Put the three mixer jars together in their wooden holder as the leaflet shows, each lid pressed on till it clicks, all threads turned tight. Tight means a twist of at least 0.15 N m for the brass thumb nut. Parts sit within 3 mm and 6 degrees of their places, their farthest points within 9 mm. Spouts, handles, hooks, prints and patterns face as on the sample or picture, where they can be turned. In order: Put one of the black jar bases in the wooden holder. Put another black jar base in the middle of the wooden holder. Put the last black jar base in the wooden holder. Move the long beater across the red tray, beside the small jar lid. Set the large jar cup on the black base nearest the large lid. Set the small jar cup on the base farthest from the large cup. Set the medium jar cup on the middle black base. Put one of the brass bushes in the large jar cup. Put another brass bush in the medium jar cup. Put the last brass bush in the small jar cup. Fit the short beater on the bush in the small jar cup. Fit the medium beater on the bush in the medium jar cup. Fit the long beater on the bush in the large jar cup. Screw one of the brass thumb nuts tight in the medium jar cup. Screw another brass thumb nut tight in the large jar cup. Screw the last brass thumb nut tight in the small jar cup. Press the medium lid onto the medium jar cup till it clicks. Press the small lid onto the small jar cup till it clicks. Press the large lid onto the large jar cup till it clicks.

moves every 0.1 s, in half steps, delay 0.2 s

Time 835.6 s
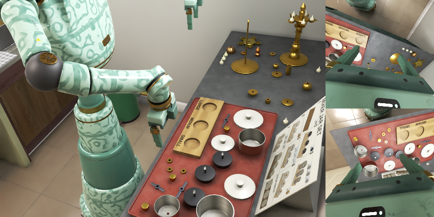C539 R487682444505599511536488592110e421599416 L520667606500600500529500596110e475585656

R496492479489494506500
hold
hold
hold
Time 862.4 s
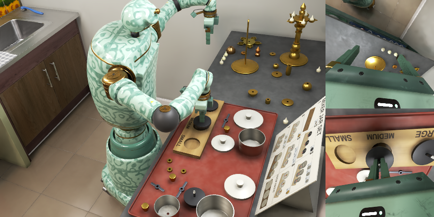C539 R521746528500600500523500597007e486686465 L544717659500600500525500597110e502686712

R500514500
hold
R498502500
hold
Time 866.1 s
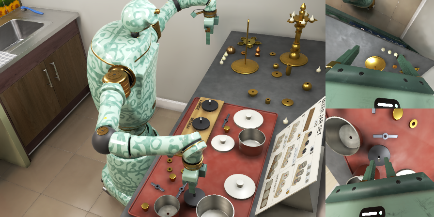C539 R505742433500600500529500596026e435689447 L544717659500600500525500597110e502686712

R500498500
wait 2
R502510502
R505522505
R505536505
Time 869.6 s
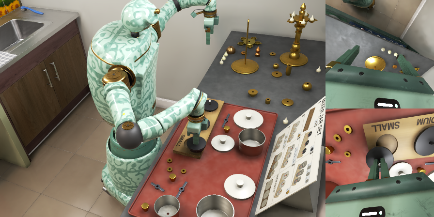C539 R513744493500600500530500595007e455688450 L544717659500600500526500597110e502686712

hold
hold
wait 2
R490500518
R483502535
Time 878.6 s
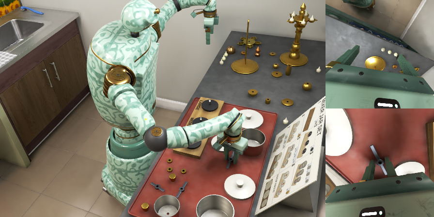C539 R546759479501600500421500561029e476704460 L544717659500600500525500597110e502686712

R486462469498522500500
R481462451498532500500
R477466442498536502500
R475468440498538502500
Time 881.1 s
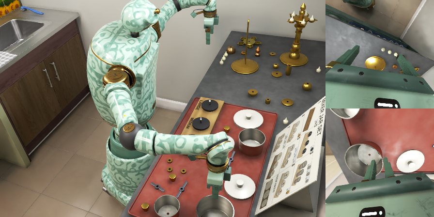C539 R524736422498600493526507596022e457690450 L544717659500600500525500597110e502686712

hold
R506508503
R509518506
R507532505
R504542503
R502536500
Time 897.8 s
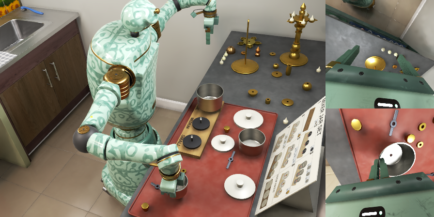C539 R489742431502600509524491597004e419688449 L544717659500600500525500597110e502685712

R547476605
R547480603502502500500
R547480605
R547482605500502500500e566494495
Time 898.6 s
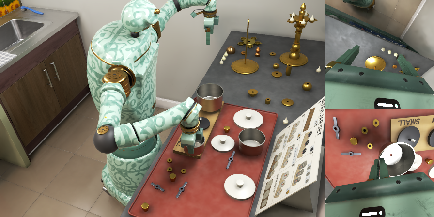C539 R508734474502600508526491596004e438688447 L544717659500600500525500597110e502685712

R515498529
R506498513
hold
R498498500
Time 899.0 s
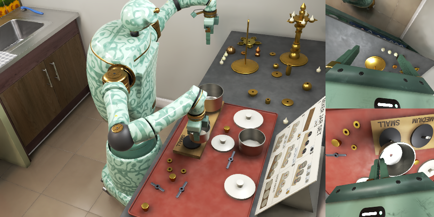C539 R514733487503600509527490596004e448688449 L544717659500600500526500597110e501685713

hold
hold
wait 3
R484500511
R468502520502500502500
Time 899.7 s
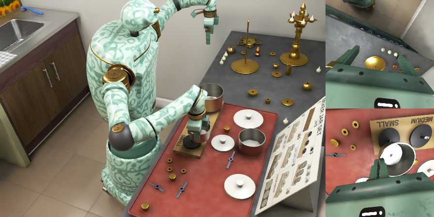C539 R514733487503600509527490596004e449688449 L544717659500600500525500597110e501685713

R461504523
R465508522502500502500
R479514514
R491518506
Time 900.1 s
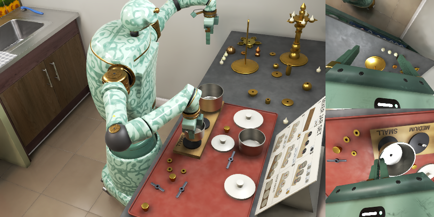C539 R508734491502600510527490596004e446688448 L544717659500600500525500597110e501685713

R498518500
R500516500
R500514500
R500512500
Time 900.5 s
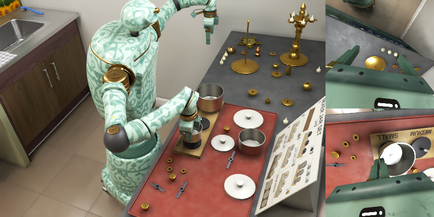C539 R506738492501599510527490596004e444689448 L544717659500600500525500597110e501685713

R500508500
hold
hold
hold
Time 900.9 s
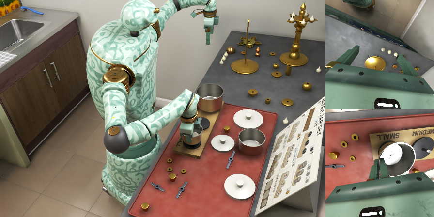C539 R506740492501599510527490596004e444690448 L544717659500600500525500597110e501685713

R498506500
R498514500
R498518502
R500516502500500500511
hold
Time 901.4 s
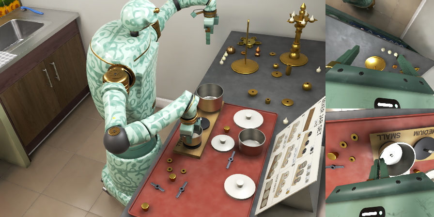C539 R506742492501599510527490596004e444691448 L544717659500600500525500597110e501685713

hold
R498488500
R498478500
R500466500
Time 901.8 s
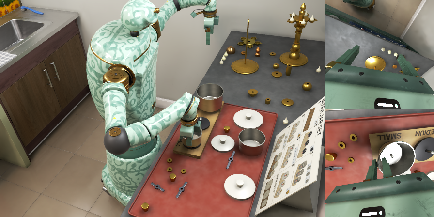C539 R506744492501599510527490596015e444691448 L544717659500600500525500597110e501685713

R504460499500500500507
R519466496
R540480492
R568492487 L500500500
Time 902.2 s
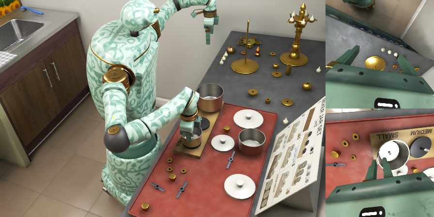C539 R507737492502599510527490596022e445689448 L544717659500600500525500597110e501685713

R589498483498498500500
R597502482
R600504481
R600506481498498498500
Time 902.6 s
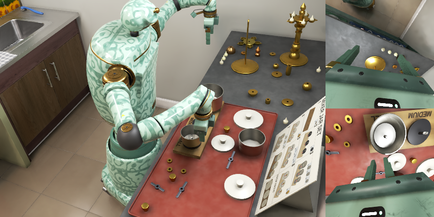C539 R522735489501600510526490596022e455689450 L544717659500600500525500597110e501685713

R600508479
R600512479
R600512481498498498500
R593512481
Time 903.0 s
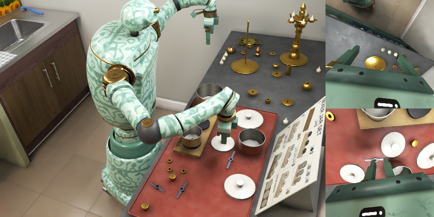C539 R543736485501600510525491596022e472691456 L544717659500600500525500597110e501685713

R581510483
R560508487496500497500
R538506491
R521504496
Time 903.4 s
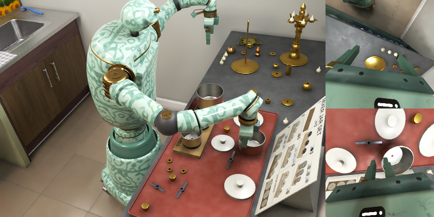C539 R561739481501600509525491596022e487692467 L544717659500600500525500597110e501685713

R511502498
hold
hold
hold
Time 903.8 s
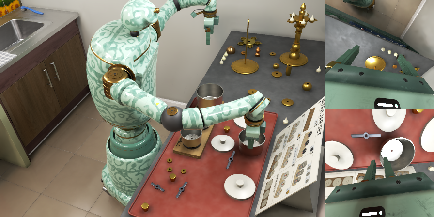C539 R565740480501600508525492597022e492692472 L544717659500600500525500597110e501685713

R504508503
R507518505
R507532505
R504540503
R500534500
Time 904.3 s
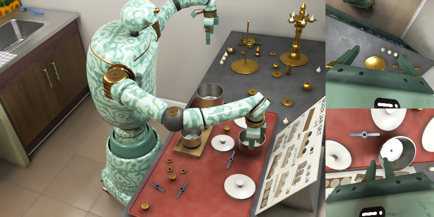C539 R566742481502600508525492597022e493693473 L544717659500600500525500597110e501685713

R500522500
R500510500
hold
hold
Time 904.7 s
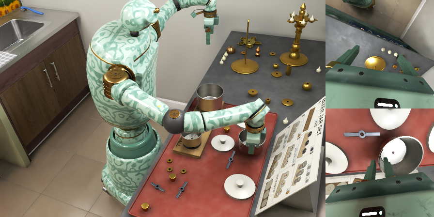C539 R567749481502600508525492597022e493697474 L544717659500600500525500597110e501685713

R498498500500500498478
hold
hold
hold
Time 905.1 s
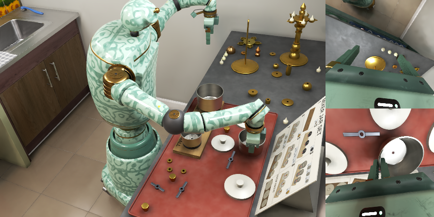C539 R566749481503600508524492597004e493697473 L544717659500600500525500597110e501685713

R500496502
R497480504500498500500
R490462508
R468446526500496500500
R446440545502494500500
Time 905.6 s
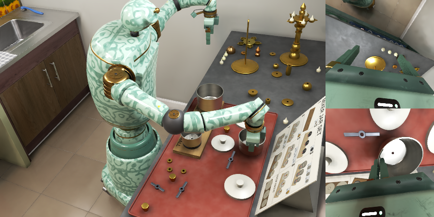C539 R566747482502600508524492597004e493697473 L544717659500600500525500597110e501685713

R429446560502492500500e459466457
R422456566502494502500
R417466571502494502500
R414470573502492502500
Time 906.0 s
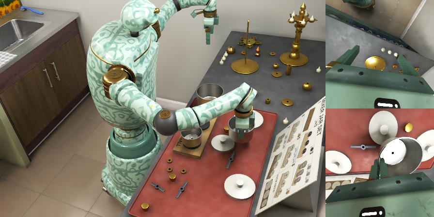C539 R555736491503600508519492598004e486691466 L544717659500600500525500597110e501685713

R417476571502492502500
R424482567502494502500
R441490552502496502500
R461494533
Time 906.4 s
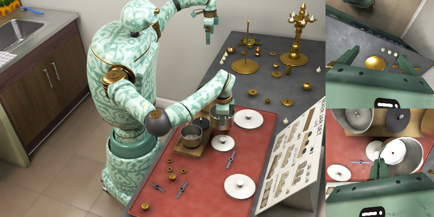C539 R538730506502600508515492599004e479686461 L544717659500600500525500597110e502685712

R480496517502498500500
hold
hold
hold
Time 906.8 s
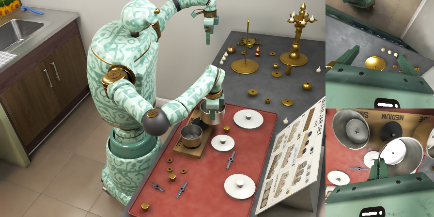C539 R531729512501600508513492599004e477684459 L544717659500600500525500597110e502685712

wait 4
R487500506
R473500511
R458500518
R449502523500500502500
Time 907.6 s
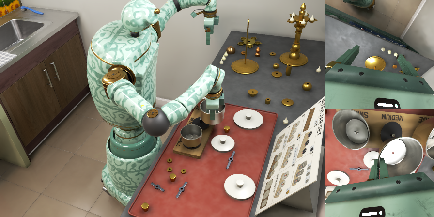C539 R531730512501600508513492599004e477684459 L544717659500600500525500597110e502685712

R453506519
R466508516
R482514509
R493516503
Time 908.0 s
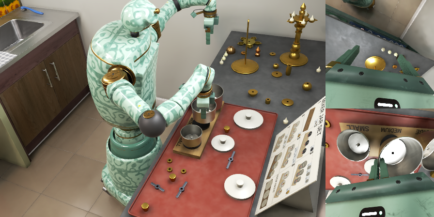C539 R521731516501600508513492599004e474684458 L544717659500600500525500597110e502685713

R498518500
R498516500
R498516500
R500512500
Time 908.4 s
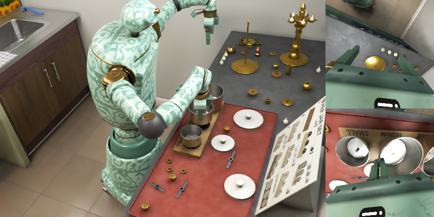C539 R519734517501600508513492599004e473685457 L544717659500600500525500597110e502685712

R500508500
R498502502
hold
hold
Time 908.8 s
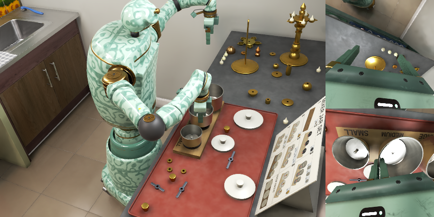C539 R519737517501600508513492599004e473687457 L544717659500600500525500597110e502685712

R500506500
R500514500
R500516500
R498514500500500500511
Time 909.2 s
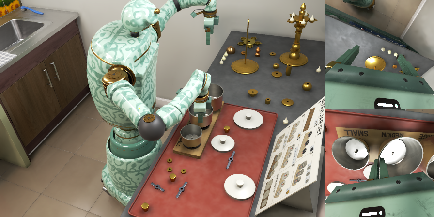C539 R519738517501600508513492599004e473687457 L544717659500600500525500597110e502685712

hold
hold
hold
hold
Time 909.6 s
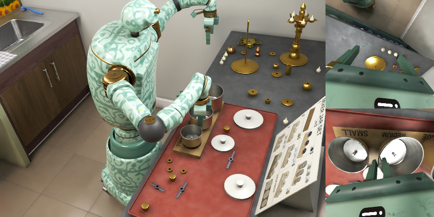C539 R519741517500600508513492599015e473689457 L544717659500600500525500597110e502685712

R500490502
R500478500
R500464500
R496458497500502500521e498484500
R484462487500506500500
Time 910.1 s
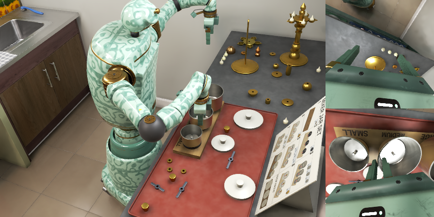C539 R519739517501600508513492599015e473688457 L544717659500600500525500597110e502685712

R469470472498512502500
R449476449498518502500
R433480436498522502500
R424490428498526502500
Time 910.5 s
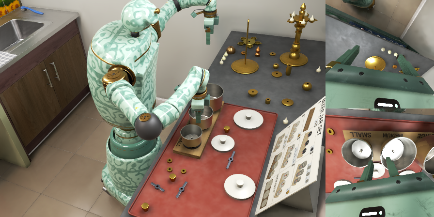C539 R516731514501600507517493598036e470684455 L544717659500600500526500597110e502685712

R423502426495526503500
R424518428495526503500
R428532431495526503500
R433550436495526503500
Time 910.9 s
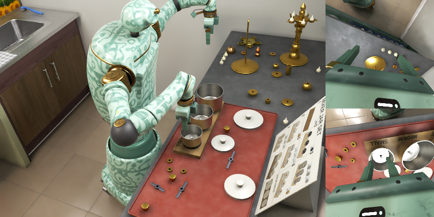C539 R502729500501600505534495594036e449684449 L544717659500600500525500597110e502685712

R442566444495526503500
R455574457496526501500
R467574469496522501500
R479558482496516501500
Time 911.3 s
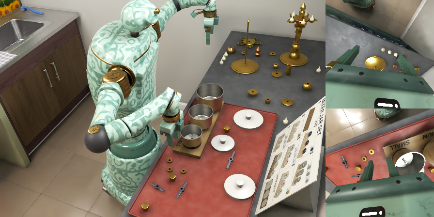C539 R488739487500600502551498586036e426688448 L544717659500600500525500597110e502685713

R488540489498510500500
R494522497498506500500
R496512499500504500500
R500504500
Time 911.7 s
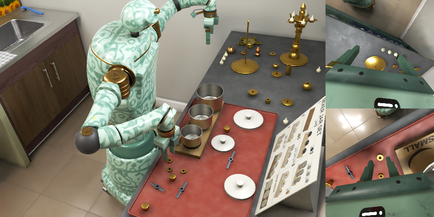C539 R484752482500600500561500579036e419690449 L544717659500600500525500597110e502685713

hold
hold
hold
R502512500
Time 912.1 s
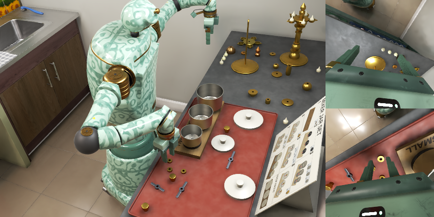C539 R483753482500600500563500578036e419690449 L544717659500600500525500597110e502685712

R506528503
R504532503
R502528502
R498516500
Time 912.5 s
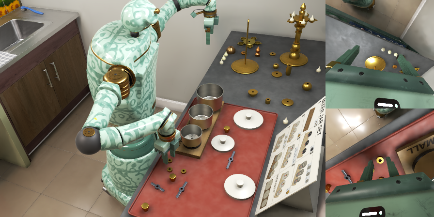C539 R484757482500600500563500578036e420690449 L544717659500600500525500597110e502685712

hold
hold
R498502500500500500463
hold
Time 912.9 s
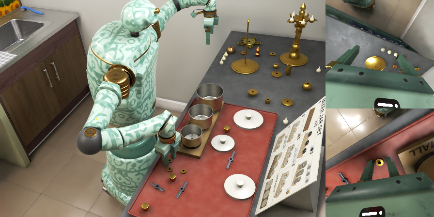C539 R484759482500600500563499578037e421691449 L544717659500600500525500597110e502685713

hold
hold
R500500500
R500484500
R502462502
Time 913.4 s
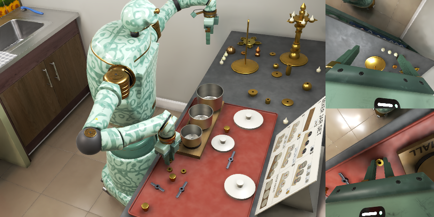C539 R484759482500600500563500578021e421691449 L544717659500600500525500597110e502685712

R508430512
R514410523500498502500
R525406538
R534412554
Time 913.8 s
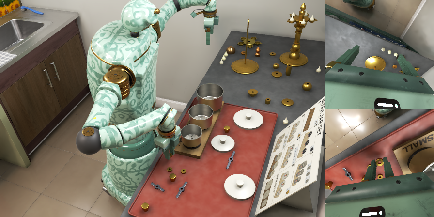C539 R485749484501600500563499578021e421690449 L544717659500600500525500597110e502685712

R544424568500498500500e603472496
R550438577
R557450586500498500500
R558466591500498500500
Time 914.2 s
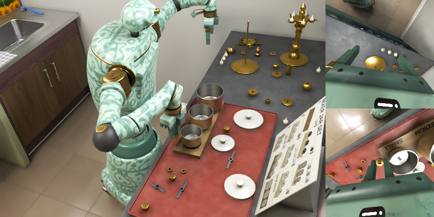C539 R493732495500600500562500579021e436687447 L544717659500600500525500597110e502685712

R559476593
R559482593500498498500
R559488595
R561494595
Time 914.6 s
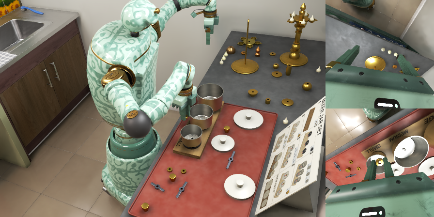C539 R505726514499600499561501579021e462679453 L544717659500600500525500597110e502685712

R561500595502498498500
R563504596e591500577
R561508595e584506582
R561512595500498498500e577510586
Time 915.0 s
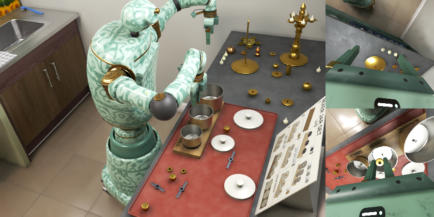C539 R517725534499600499560501580021e485673466 L544717659500600500525500597110e502685712

R558514591
R553516584
R539514561
R525512538502498498500
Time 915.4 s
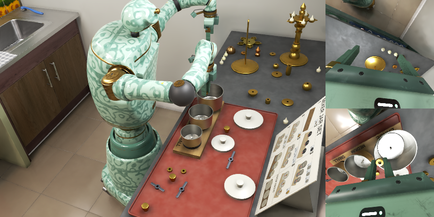C539 R531727555499600499559501581021e503675489 L544717659500600500525500597110e502685712

R511506516
hold
hold
R500500500
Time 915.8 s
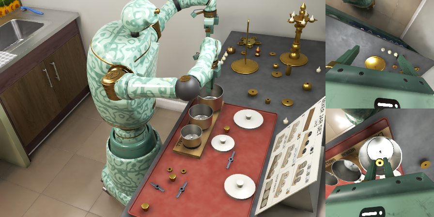C539 R534729560500600500558500581021e506676494 L544717659500600500526500597110e502686712

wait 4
R500514500
R500532502
R500548502
R500552502
